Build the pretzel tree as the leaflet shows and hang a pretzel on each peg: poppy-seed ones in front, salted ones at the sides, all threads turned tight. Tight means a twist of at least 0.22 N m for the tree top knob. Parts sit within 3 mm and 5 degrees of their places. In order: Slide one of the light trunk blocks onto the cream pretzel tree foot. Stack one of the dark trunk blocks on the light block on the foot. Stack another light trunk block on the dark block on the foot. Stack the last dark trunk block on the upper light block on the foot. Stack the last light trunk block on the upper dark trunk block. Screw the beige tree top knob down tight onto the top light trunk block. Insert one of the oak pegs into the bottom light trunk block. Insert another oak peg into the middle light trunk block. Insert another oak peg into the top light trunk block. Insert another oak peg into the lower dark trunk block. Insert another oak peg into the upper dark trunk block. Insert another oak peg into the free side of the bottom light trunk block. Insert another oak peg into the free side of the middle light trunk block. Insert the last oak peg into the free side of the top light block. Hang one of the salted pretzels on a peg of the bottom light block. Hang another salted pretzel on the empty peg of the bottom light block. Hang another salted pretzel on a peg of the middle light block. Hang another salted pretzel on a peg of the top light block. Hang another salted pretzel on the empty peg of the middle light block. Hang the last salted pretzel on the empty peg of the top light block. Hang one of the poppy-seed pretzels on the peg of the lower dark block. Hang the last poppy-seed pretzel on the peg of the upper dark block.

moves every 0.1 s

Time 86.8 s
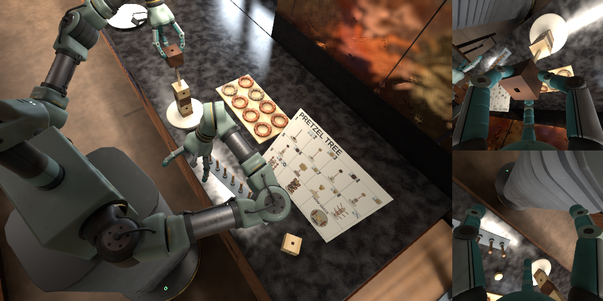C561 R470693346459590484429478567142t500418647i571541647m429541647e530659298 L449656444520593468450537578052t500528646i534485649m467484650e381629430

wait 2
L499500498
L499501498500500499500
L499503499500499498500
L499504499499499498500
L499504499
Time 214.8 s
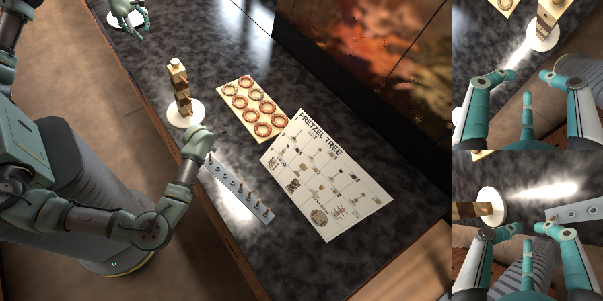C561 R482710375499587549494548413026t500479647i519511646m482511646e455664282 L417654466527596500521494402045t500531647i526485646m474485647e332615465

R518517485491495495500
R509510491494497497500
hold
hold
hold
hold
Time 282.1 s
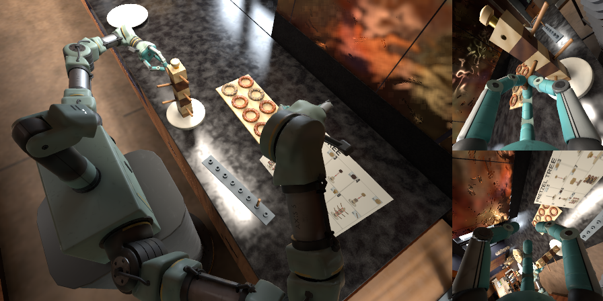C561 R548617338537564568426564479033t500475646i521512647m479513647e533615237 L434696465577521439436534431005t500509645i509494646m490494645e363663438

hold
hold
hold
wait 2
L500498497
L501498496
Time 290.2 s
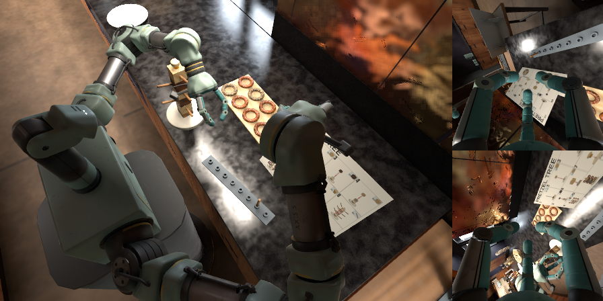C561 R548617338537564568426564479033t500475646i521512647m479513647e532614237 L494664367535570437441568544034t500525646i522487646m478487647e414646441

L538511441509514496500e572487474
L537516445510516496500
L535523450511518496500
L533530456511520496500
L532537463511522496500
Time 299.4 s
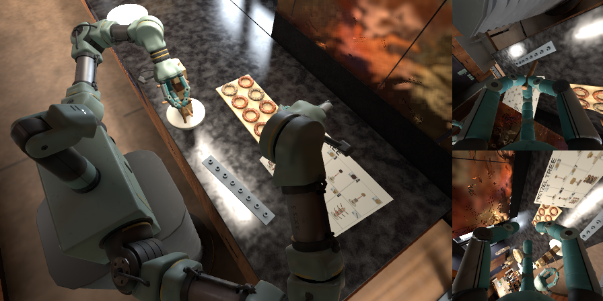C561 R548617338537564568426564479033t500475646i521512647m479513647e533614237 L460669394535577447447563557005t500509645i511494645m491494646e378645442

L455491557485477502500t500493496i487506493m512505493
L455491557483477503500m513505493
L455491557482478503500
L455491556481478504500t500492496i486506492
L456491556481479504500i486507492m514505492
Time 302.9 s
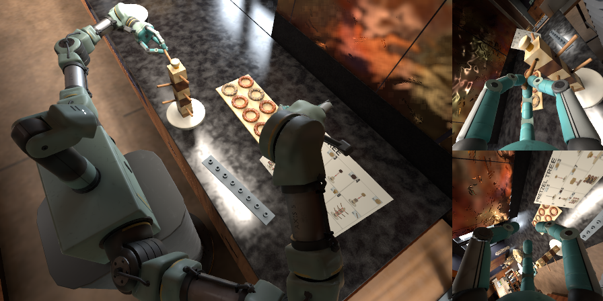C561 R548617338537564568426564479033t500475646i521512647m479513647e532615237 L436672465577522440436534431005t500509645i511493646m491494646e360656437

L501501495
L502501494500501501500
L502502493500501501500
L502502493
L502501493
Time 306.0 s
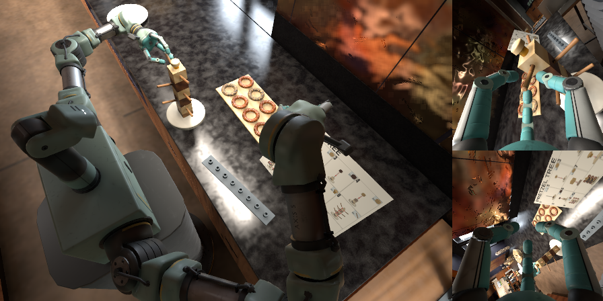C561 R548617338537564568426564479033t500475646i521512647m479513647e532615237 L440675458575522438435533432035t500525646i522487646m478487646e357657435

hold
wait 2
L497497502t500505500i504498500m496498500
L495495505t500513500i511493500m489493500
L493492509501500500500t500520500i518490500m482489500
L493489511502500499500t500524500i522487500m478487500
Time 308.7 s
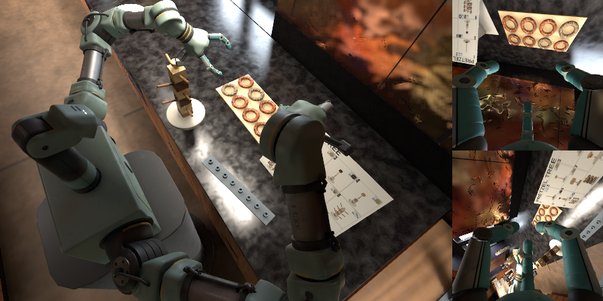C561 R548617338537564568426564479033t500475646i521512647m479513647e532614237 L496660433560578519427544552104t500560647i553470647m448470647e395634441

L551530476527509516500
L545533481526509517500
L538537487526509519500
L531540493525509520500
L524543500524509521500
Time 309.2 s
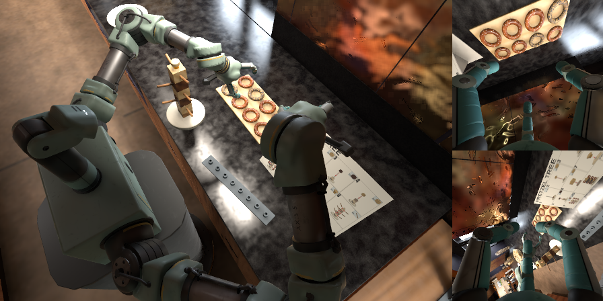C561 R548617337537564568426564479033t500475646i521512647m479513647e532614237 L516676427542579544430497572104t500560647i553470647m448470647e428626433

L519545504522509522500
L516547507521509523500
L515548508520509524500e552511468
L515548508519508525500
L515547508517508526500
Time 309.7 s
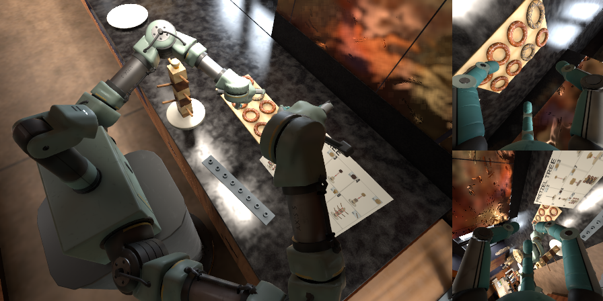C561 R548617337537564568426564479033t500475646i521512647m479513647e532614237 L524698430521573565451450572104t500560647i553470647m448470647e452629419

L515547507516507527500
L514546507515506527500
L513541506513505525500
L510535506510504521500
L507527505507503517500
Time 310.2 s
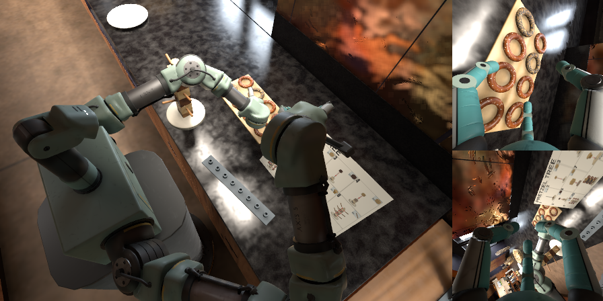C561 R548617337537564568426564480033t500475646i521512647m479513647e532614237 L531719434499561579485422560104t500560647i553470647m448470647e472645401

L505520504505502513500
L502511502
hold
hold
hold
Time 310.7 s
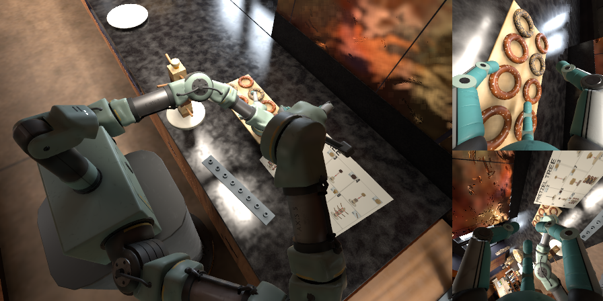C561 R548617337537564568426564479033t500475646i521512647m479513647e532614237 L532724435493557582495418557104t500560647i553470647m448470647e476653395

hold
hold
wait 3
L497499502
L496499502
hold
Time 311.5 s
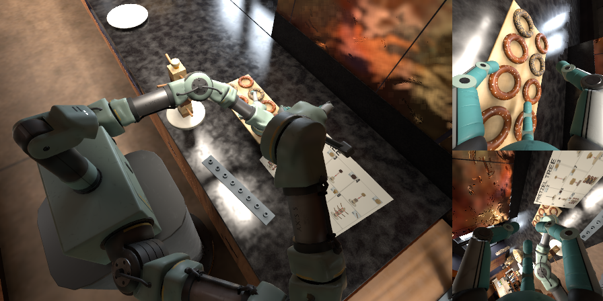C561 R548617337537564568426564479033t500475646i521512647m479513647e532614237 L532724436493557582495418557104t500560647i553470647m448470647e476653396

L497499501
hold
hold
hold
L498503502
L498507505
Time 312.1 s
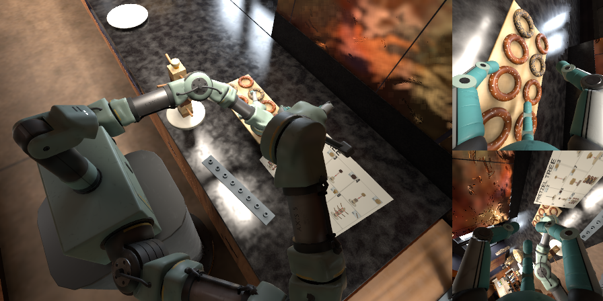C561 R548617337537564568426564479033t500475646i521512647m479513647e532614237 L532725436493557582495418557104t500560647i553470647m448470647e476653396

L499513508500501501500
L499515509
L498516508
L498514506
L498513504
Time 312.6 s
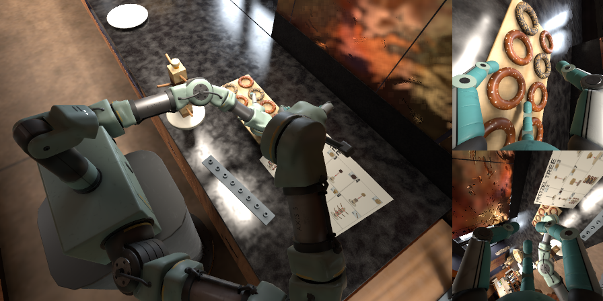C561 R548617337537564568426564479033t500475646i521512647m479513647e532614237 L532732440493557582496418557104t500560647i553470647m448470647e476660396

L498511502
L497509500
L498506500
hold
hold
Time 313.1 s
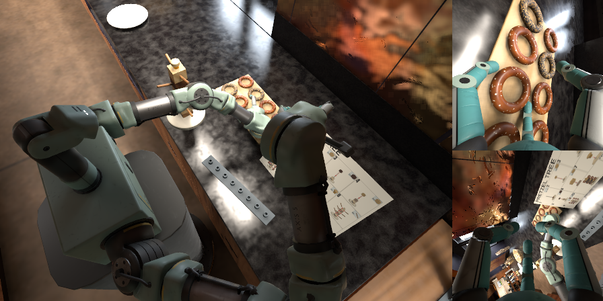C561 R548617337537564568426564479033t500475646i521512647m479513647e532614237 L532736440493557582496418557104t500560647i553470647m448470647e476664395

hold
Li491505500m510505500
Li485509500m514508500
hold
Li481509498m518509498
Li481506498m520507498
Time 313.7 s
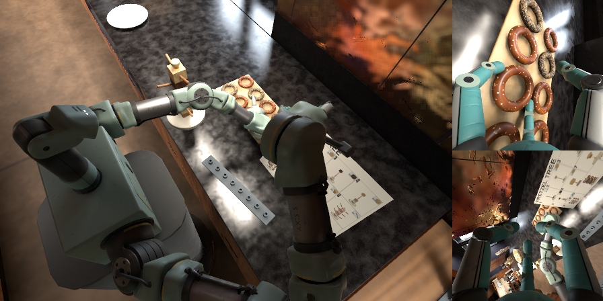C561 R548617337537564568426564479033t500475646i521512647m479513647e532614237 L532736440493557582496418557094t500560647i547477647m453477647e476664395

hold
Li482503499m518503499
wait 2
L498494500
L497489500500500499500
L496482502499500498500
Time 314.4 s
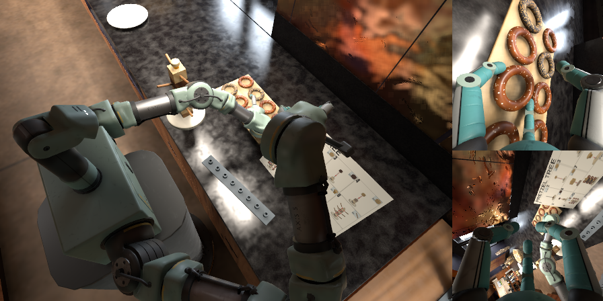C561 R548617337537564568426564479033t500475646i521512647m479513647e532614237 L532735440494557582496418557092t500561647i546478647m454478647e475662396

L493477505498500497500
L489470512494500495500
L483465518490500493500
L476460527485500489500
L470457533482501486500
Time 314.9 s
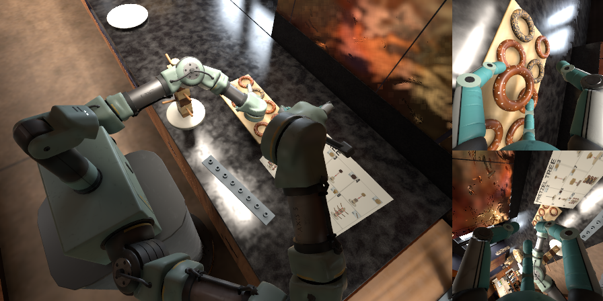C561 R548617337537564568426564479033t500475646i521512647m479513647e532614237 L527722446499566575489425566092t500561647i546478647m454479647e466647410

L465455539478500484500
L461456542475500483500
L457461543474499483500
L453467542474499484500
L449477539474499486500
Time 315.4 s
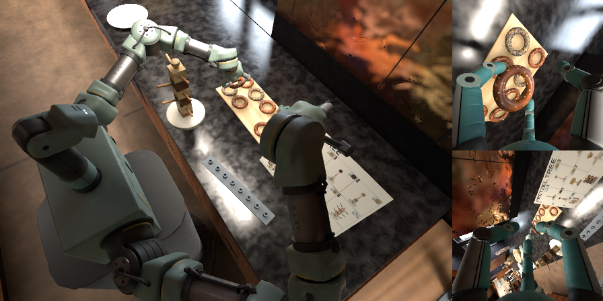C561 R548617337537564568426564479033t500475646i521512647m479513647e532614237 L510704463520587546473460588092t500561647i546478647m454479647e429637435

L445486536475498487500
L441497533475498489500
L437505530476498490500
L434511528476498491500
L434513526477498491500
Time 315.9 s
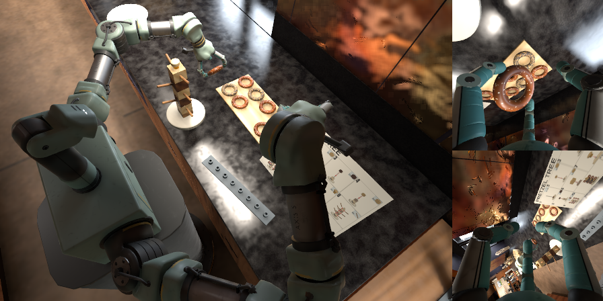C561 R548617338537564568426564479033t500475646i521512647m479513647e532614237 L483704478535593511467502594092t500561647i546478647m454479647e397645443

L435515521478498492500
L437517514479499494500
L440520505480499495500
L443522497481499496500
L446524487483499497500
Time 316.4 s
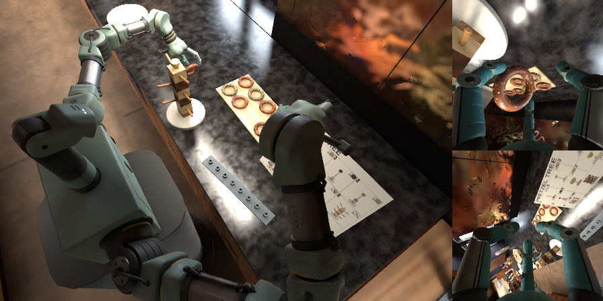C561 R548617338537564568426564479033t500475646i521512647m479513647e532614237 L455713483545587481466536587092t500561647i546478647m454479647e379654442

L449525481486500497500
L456524478488500498500
L462521479490500498500
L471516482492500499500
L478512486494500499500
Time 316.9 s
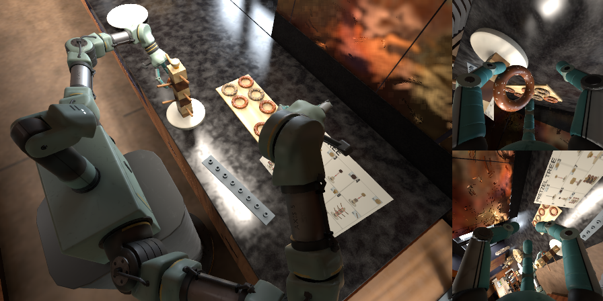C561 R548617338537564568426564479033t500475646i521512647m479513647e533614237 L435723474549580466468553578092t500561647i546478647m454479647e366658439

L488507491
hold
hold
hold
hold
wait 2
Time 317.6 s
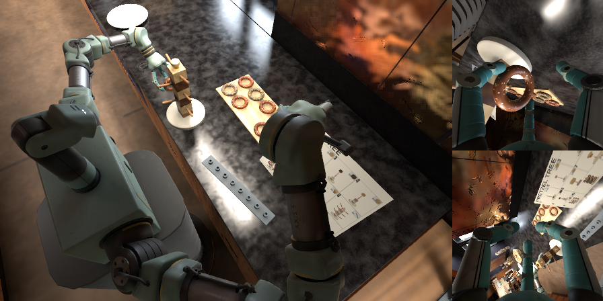C561 R548617338537564568426564479033t500475646i521512647m479513647e533614237 L432726472549579463468555577092t500561647i546478647m454479647e364659438

hold
hold
L501497497
L501497496
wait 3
L502500496498500499500
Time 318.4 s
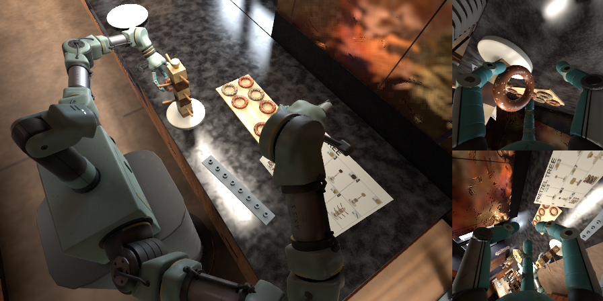C561 R548617338537564568426564479033t500475646i521512647m479513647e533614237 L433725472549579463468555577092t500561647i546478647m454479647e363659438

L504503492496500498500
L506505488495500497500
L507506486495500497500
L509507484495500497500
L510506483496500497500
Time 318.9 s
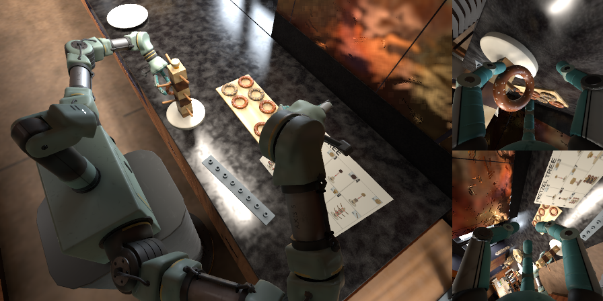C561 R548617338537564568426564479033t500475646i521512647m479513647e533614237 L436728467552574458470562573092t500561647i546478647m454479647e365660438

L509506483497500498500
L509505484
L507505486
L506505489e504498502
L503504493
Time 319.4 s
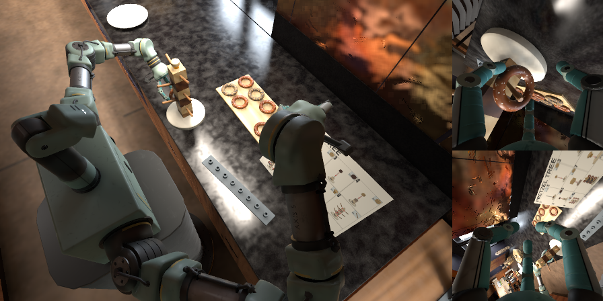C561 R548617338537564568426564479033t500475646i521512647m479513647e533614237 L440731461553572456471564571092t500561647i546478647m454479647e364661438

L501504496
L500504497
hold
L500500498
L499499499
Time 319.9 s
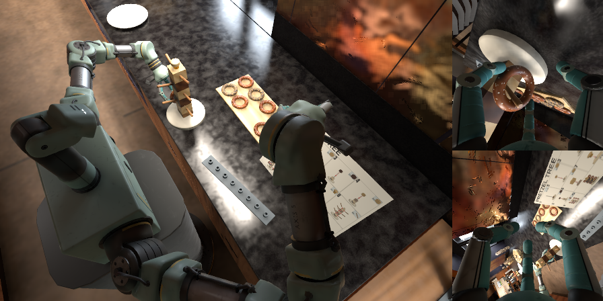C561 R548617338537564568426564479033t500475646i521512647m479513647e533614237 L440733460553572456471565571092t500561647i546478647m454479647e365661439

hold
hold
hold
Li491501500m509501500
Li500501500m501500500
Lt500502500i501499500m499499500
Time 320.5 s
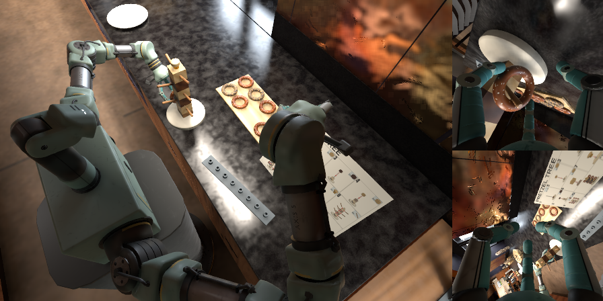C561 R548617338537564568426564479033t500475646i521512647m479513647e533614237 L440733460553572456471564571093t500561647i546478647m453478648e365661439

Lt500503500i502499500m498499500
Lt500505500i503498500m497498500
Lt500507500i509493500m492494500
Lt500503500i508492500m492492499
Lt500499500i505494499m495493499
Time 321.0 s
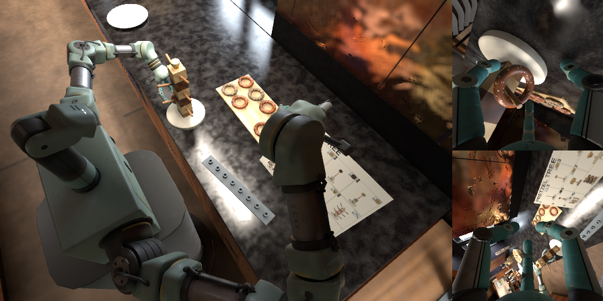C561 R548617338537564568426564479033t500475646i521512647m479513647e533614237 L440734460553572456471564571111t500568647i555471647m446472648e365661439

Lt500497500
Lm500498500
Li500499500
Lt500499500
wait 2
R498507504499500500500t500491500i508505500m492504500 L498497501
R497517510498500499500t500483500i515509500m485508500 L495495504
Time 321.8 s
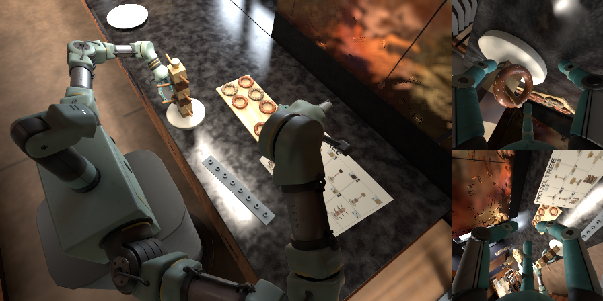C561 R548618339537564567426564479042t500470647i525514647m475515647e533614237 L440733460553572456471564571113t500564647i556468647m444468647e365661439

R495529518497500498500t500477500i521512500m479512500 L492492508
R494536524496501498500t500475500i523513500m477513500 L490491510
R493544532495501498500t500480500i518510500m482510500 L487489513
R494550538495501498500 L486488515
R495555544494500497500 L486487515
